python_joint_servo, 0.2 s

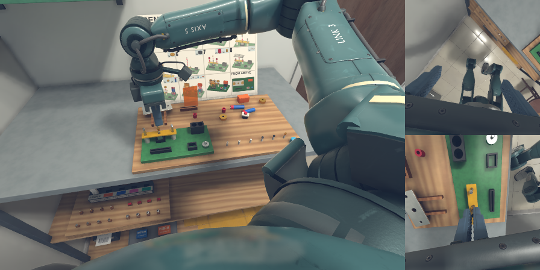R joints 112 45 -114 103 -76 79 -14, 461 -207 108, 0 0 -100, -93 38 0, 6. L joints 147 40 -114 101 133 -98 55, 376 179 340, 0 0 -100, 0 -100 0, 110. Torso joints 332. Base. Head -40 46. Camera 91 -52 442, 53 -45 -72, -65 -76 0
right.servo_j([1.955, 0.777, -1.984, 1.792, -1.332, 1.382, -0.246])
right.gripper.move(0.006)
left.servo_j([2.559, 0.692, -1.987, 1.759, 2.330, -1.710, 0.959])
left.gripper.move(0.110)
torso.move(0.332)
base.move(0.000, 0.000, 0.000)
head.move(-0.702, 0.800)

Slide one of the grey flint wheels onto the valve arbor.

right.servo_j([1.948, 0.779, -1.977, 1.792, -1.337, 1.386, -0.319])
right.gripper.move(0.000)
